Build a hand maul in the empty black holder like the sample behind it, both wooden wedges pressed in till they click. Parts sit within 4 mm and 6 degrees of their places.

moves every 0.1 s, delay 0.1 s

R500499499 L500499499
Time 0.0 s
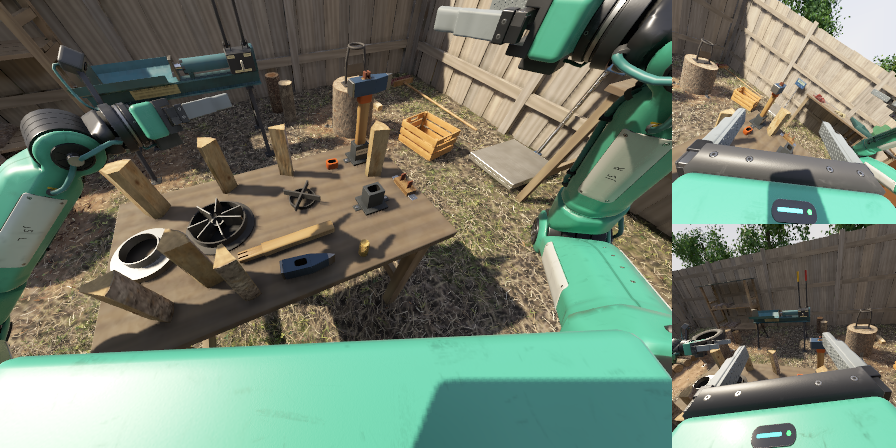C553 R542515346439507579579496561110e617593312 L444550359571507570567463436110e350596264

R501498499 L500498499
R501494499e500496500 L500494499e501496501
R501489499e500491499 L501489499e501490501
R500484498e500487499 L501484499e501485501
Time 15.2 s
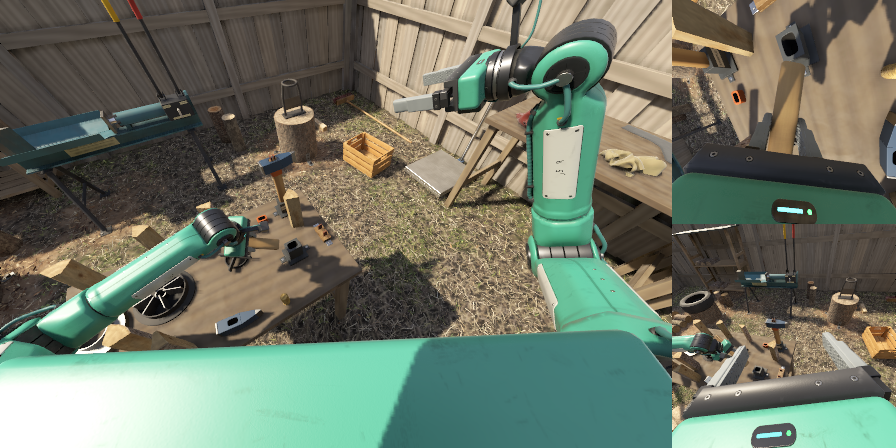C553 R536553367430544556560495580110e617605304 L434655352497592540492539408035e365615269

R492553504492491490500e497511493 L527472528505517528500e533493560
R492553503492490488500e495509497 L526479523504516528500e527478559
R491553502492490488500 L522487516503514525500e521469554
R492553503492491488500 L518493510503513522500e518470544
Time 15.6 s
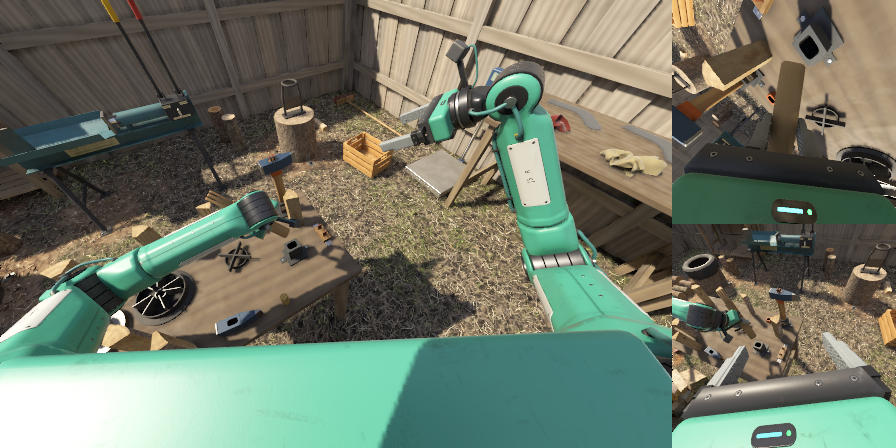C553 R532577369432561539547496588110e616609301 L444646362472583549456534417035e377608293

R492551503494492490500 L515498505503511519500e516476533
R491550504495493492500 L513500502503510517500e516480527
R491550504496495494500 L512502499502509515500e515482523
R490551505497496495500 L512504498502510515500e516481523
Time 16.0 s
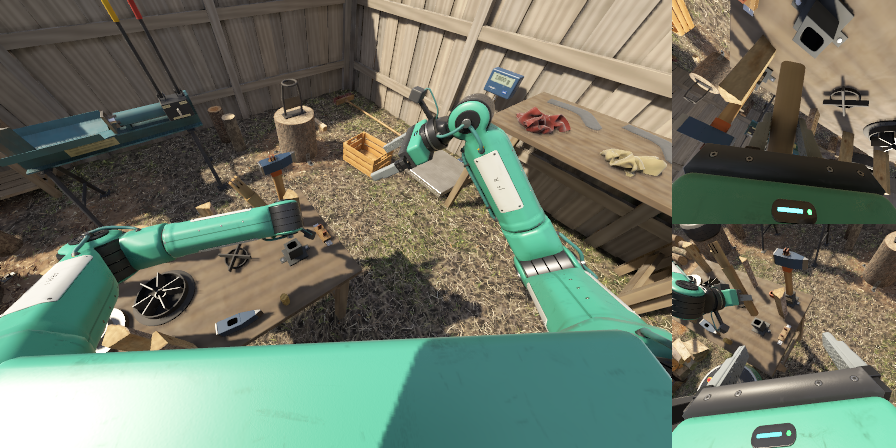C553 R528599371436572527538499593110e613613300 L450646364460571557436523427035e383599305

R490550506498497496500 L511505498503510516500e518479524
R490550507498498497500 L512507497503511516500e521477525
R490548507498499498500 L512508495503511515500e523476524
R490545506499499499500 L510508494503510515500e524482520
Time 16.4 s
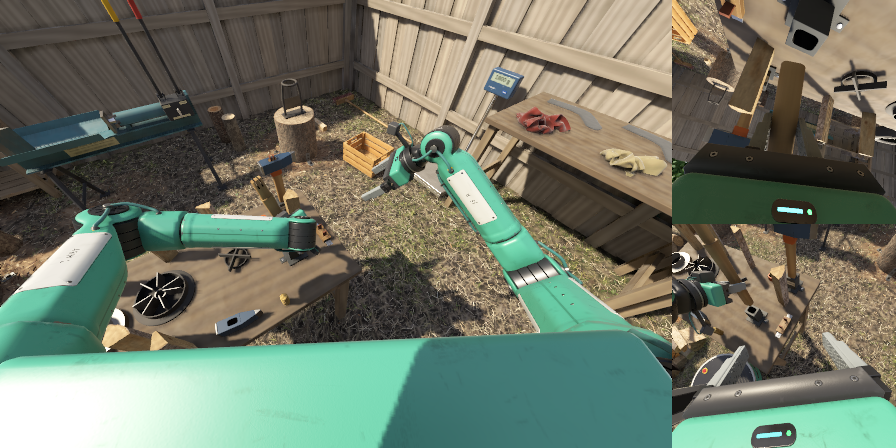C553 R524621375439576522534500594110e609619297 L455649363455558567421510439035e392589315

R492535504500499499500 L508506494502508512500e521487515
R494524502 L505505495501506508500e516490511
R497511501 L503502497501503504500e509493507
hold
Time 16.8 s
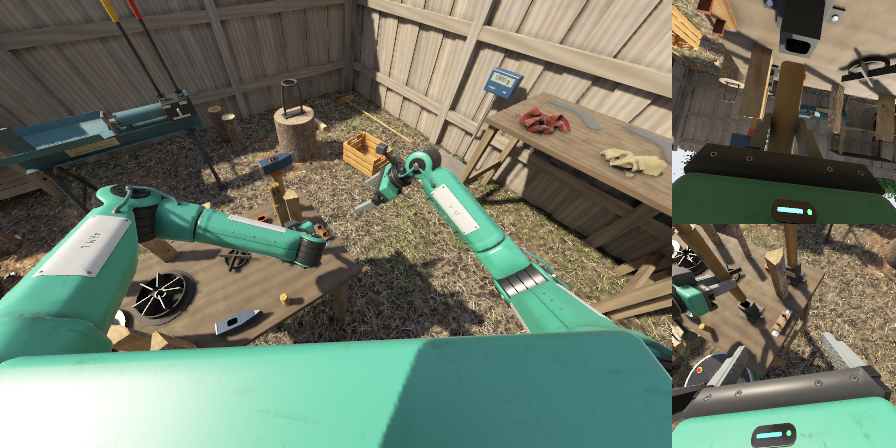C553 R522632376439577521533500594110e607623295 L457651361454550573416500446035e398585320

L500499499500500500500
hold
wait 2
R499498499 L499499498
L498499498
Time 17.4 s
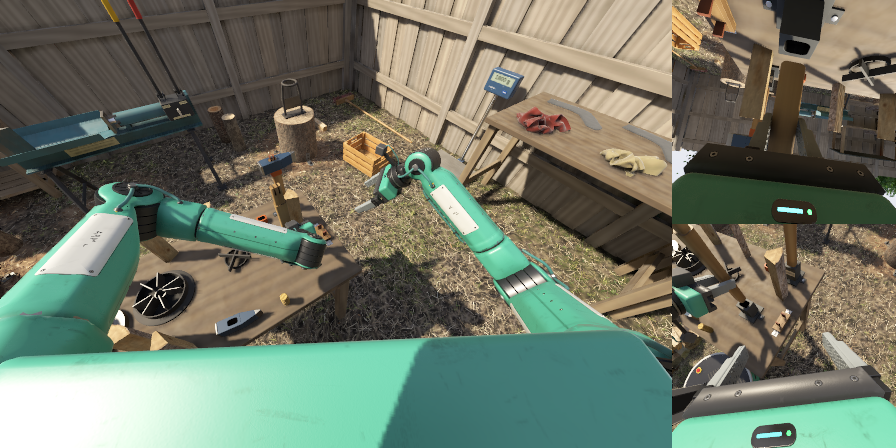C553 R522632376439577521533500594110e607623295 L457651361454551573416500446035e398585320

R499498498
hold
hold
hold
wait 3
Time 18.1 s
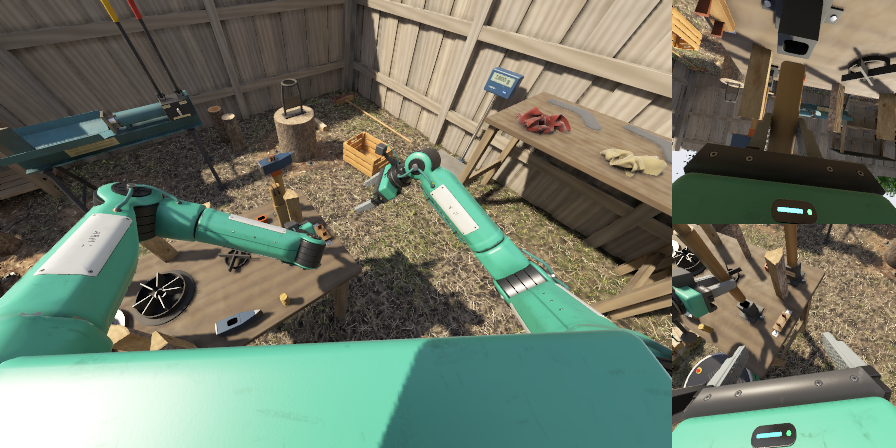C553 R521632376439577521533500594110e607623295 L457651361454551573416500446035e398585320

L501504498
L502510498e507503502
L502512498e509504502
L501511498e508502502
L500510498e507501502
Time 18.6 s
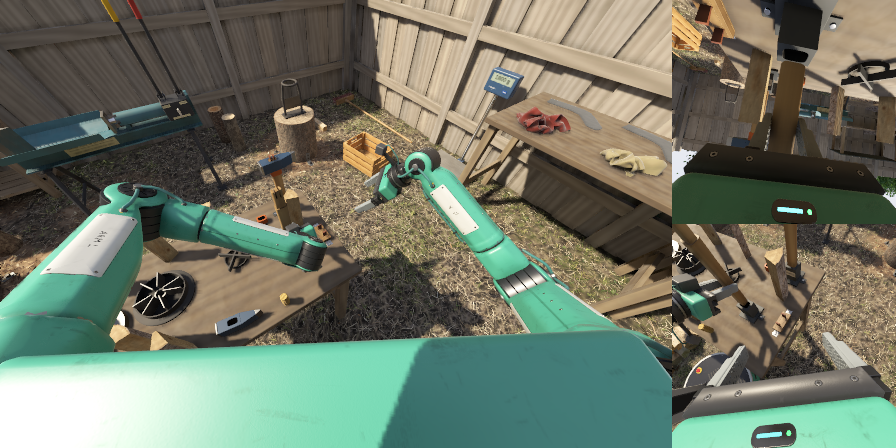C553 R521632376439577521533500594110e607623295 L458655361454550573416500446035e400586321

L500510498e508500503
L500513499e511497505
L500517499e515496507
L500522499500500500500e516499506
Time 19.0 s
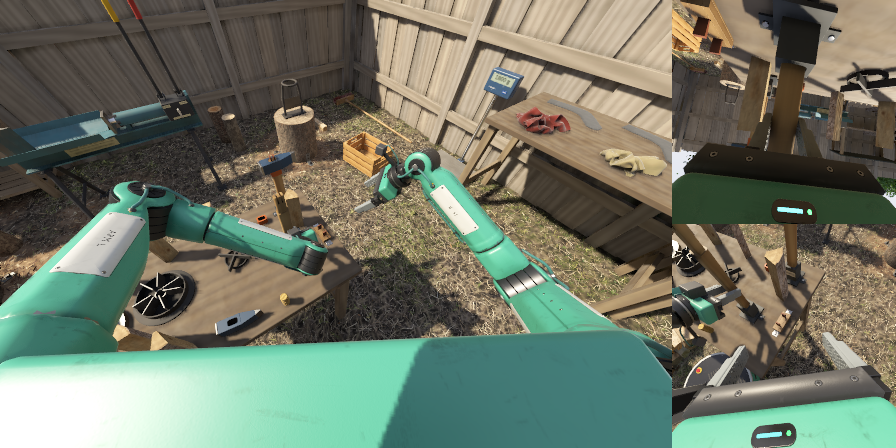C553 R522632376439577521533500594110e607623295 L458661361454550573416500446035e405585323

L500523499e514505503
L500521498
L500517498
L500512499
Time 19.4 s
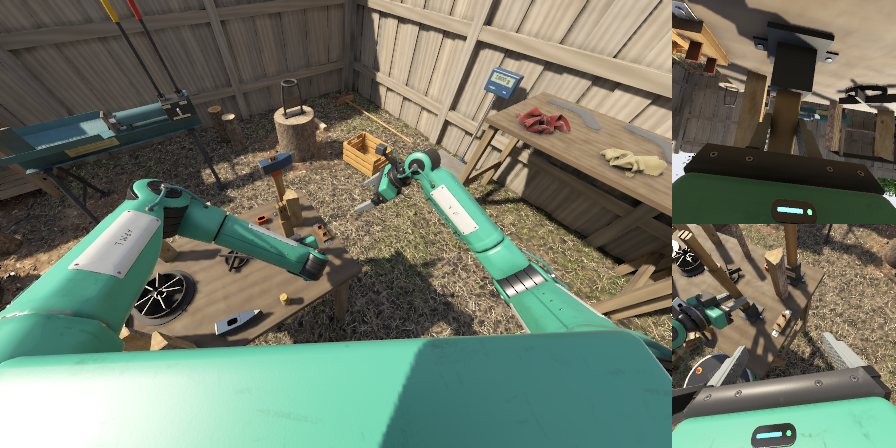C553 R521632376439577521533500594110e607623295 L458671361453550573416500446035e409588323

L500508499
hold
hold
hold
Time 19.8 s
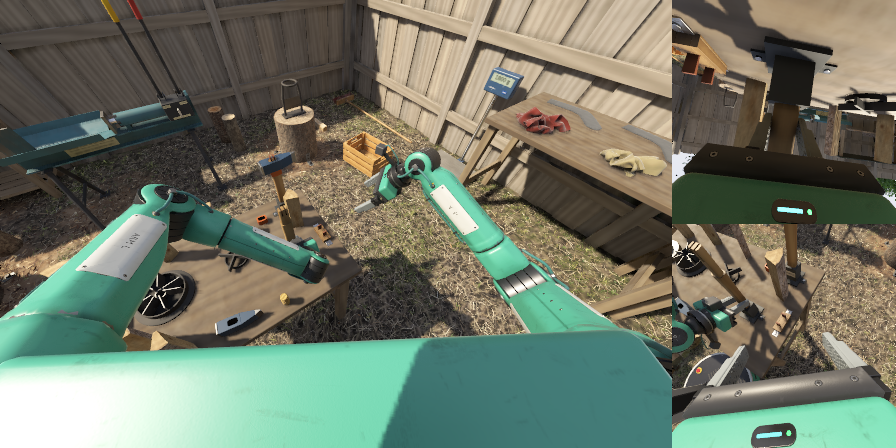C553 R521632376439577521533500594110e607623295 L458673361453550573416500446035e410589323

L500502499500500500532
hold
hold
hold
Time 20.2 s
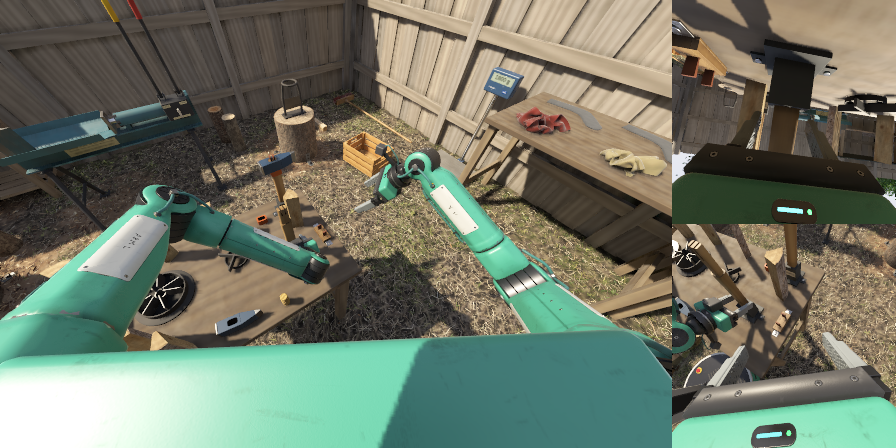C553 R521632376439577521533500594110e607623295 L458674361453550573416500446067e410590323

L500496497500500499500
L505488491499499497500e500492503
L510477484499497496500e506482508
L516464476499494494500e512469513
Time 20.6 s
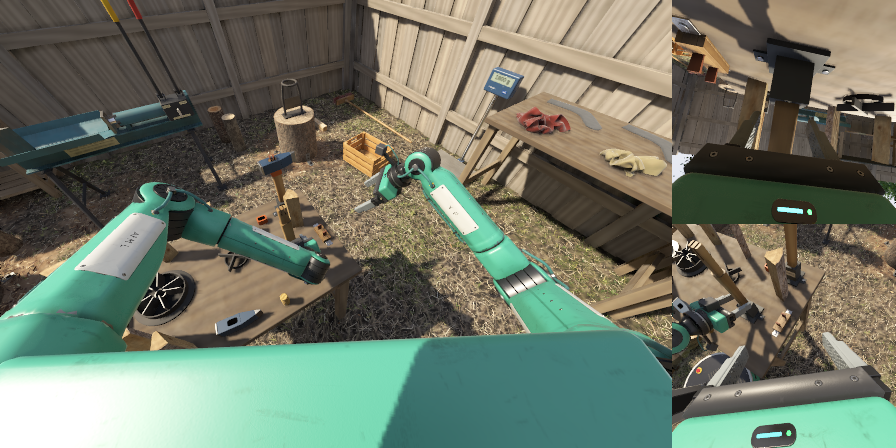C553 R522632376439577521533500594110e607623295 L460669358454552572417502445067e411586324

L520454469498493491500e515459515
L520448468497491489500e513453514
L516445469497490488500e509453510
L510445474497489486500e500449506
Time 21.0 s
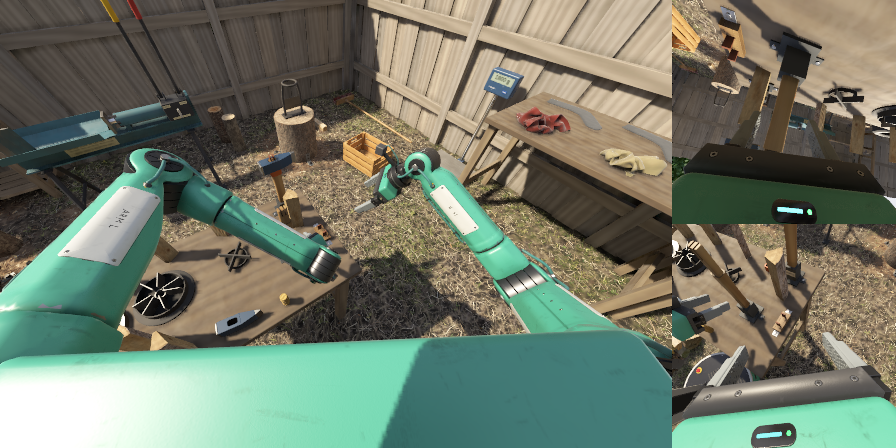C553 R521632376439577521533500594110e607623295 L467652347454560565424511436067e415573329

Re499500501 L503448480497488485500e488455500
Re499500501 L494450489497485482500e473454494
L484453498497483480485e455459486
L472461512496482477500
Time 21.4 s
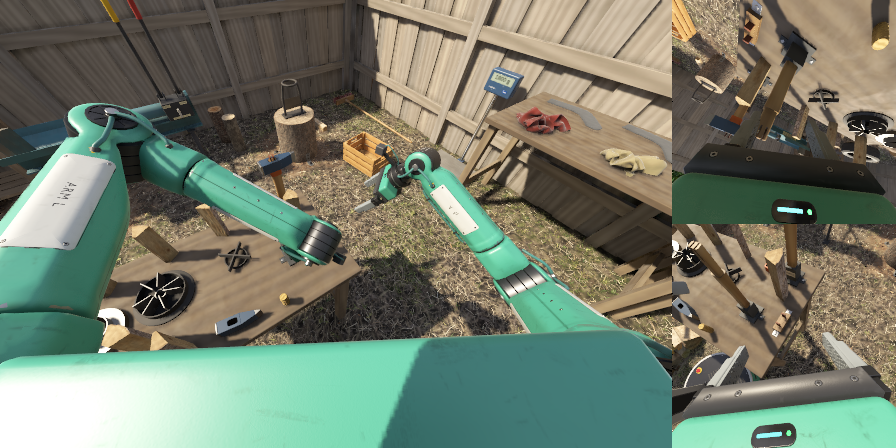C553 R521632376439577521533500594110e607623295 L467630340459573554441524423067e410553329

L462471523496482476500
L455483532496481476500
L453491537496481476500
L453499539495482476500
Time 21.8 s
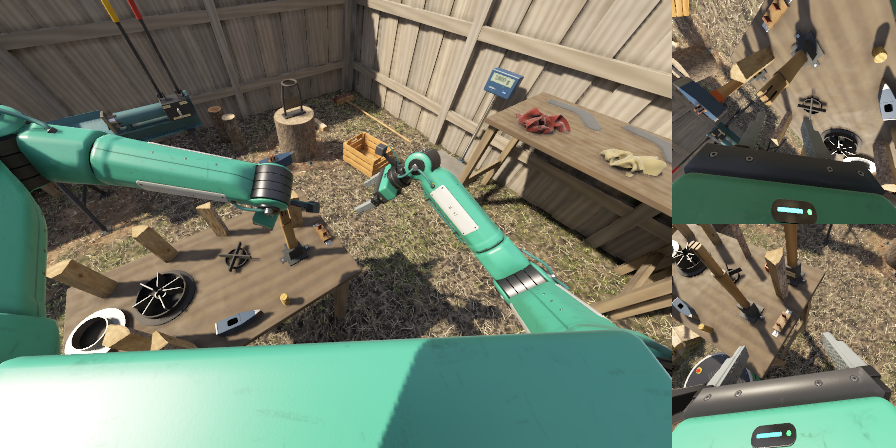C553 R522632376439577521533500594110e607623295 L449620353477589538479534408052e375547311

L455504540494483476500
L457511541494483475500
L459516541494482475500
L462523540494483476500
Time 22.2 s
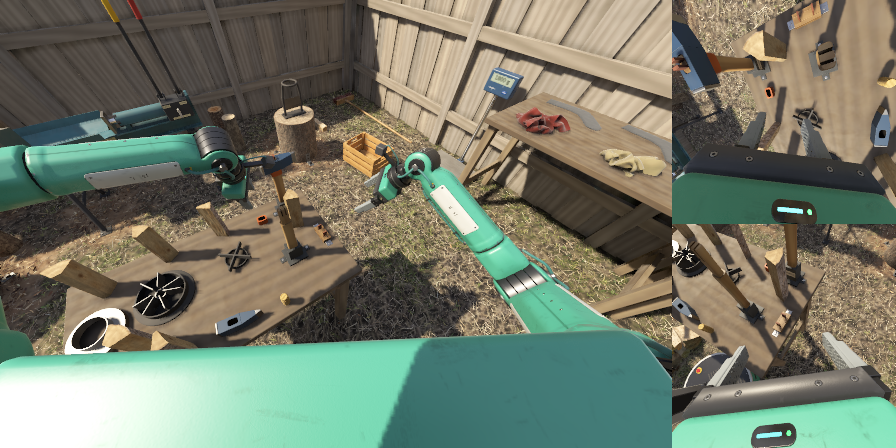C553 R522632376439577521533500594110e607623295 L431624371503596526515526405052e360554297

L467529538493484478500e497521496
L473538536494486480500
L479544533495488483500
L486551529496491486500
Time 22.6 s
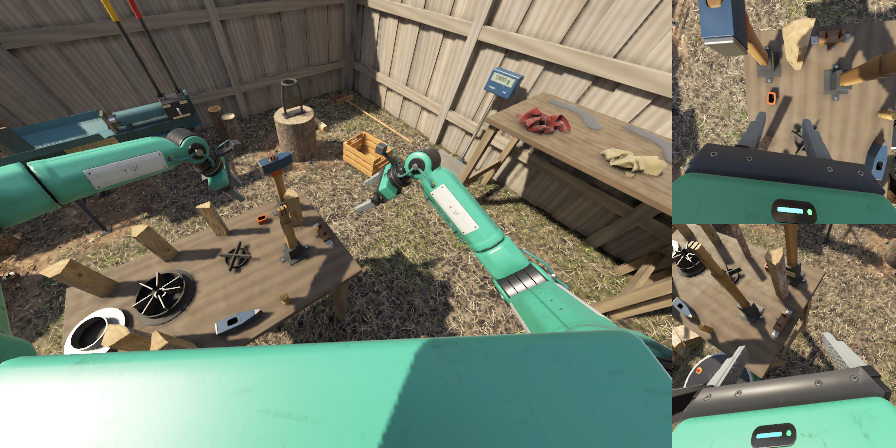C553 R522631376439577521533500594110e607623295 L418639386526594521541508409052e360564296

L492556525497493489500
L499561521498495493500
R501499499 L504562517498497496500
L508559512
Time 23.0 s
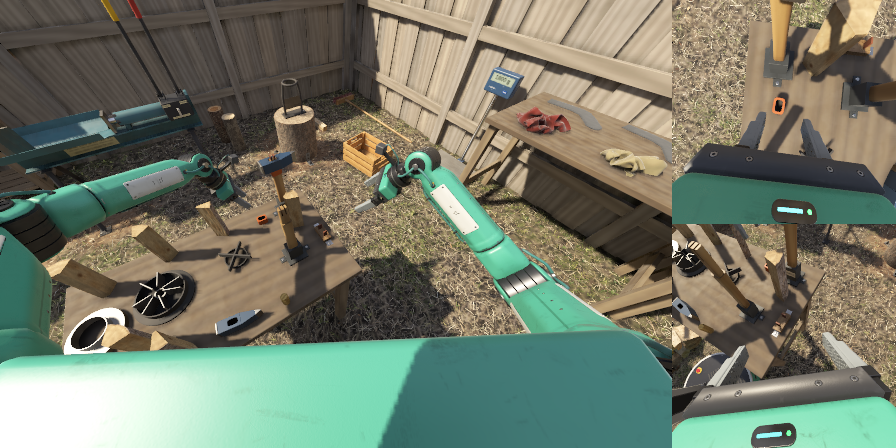C553 R522631376439577521533500594110e607623295 L415664397536591520549499413052e369580302

L510553508500501500500
L510539504501502501500
L509525501
L506511500
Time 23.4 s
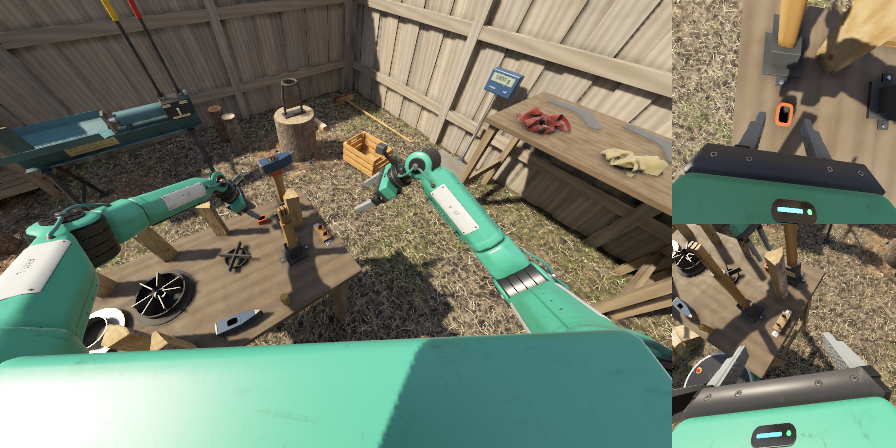C553 R522631376439577521533500594110e607623295 L417681399536591519548499412052e379590306

L503504499500500501500
hold
hold
hold
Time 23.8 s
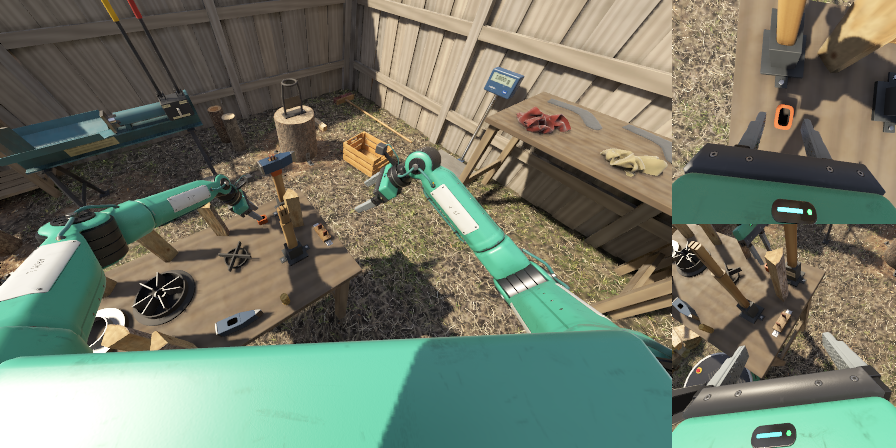C553 R522631376439577521533500594110e607623295 L418682399536591519548500412052e380591307

hold
hold
L502498499
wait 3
L502509499
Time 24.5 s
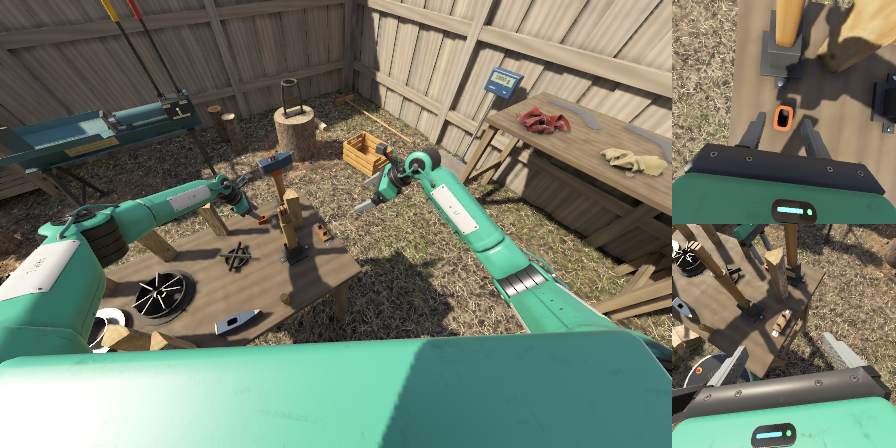C553 R522631376439577521533500594110e607623295 L418682400536591519548500412052e380591307

L504519499
L505524500
L504520501501500500500
L503514500
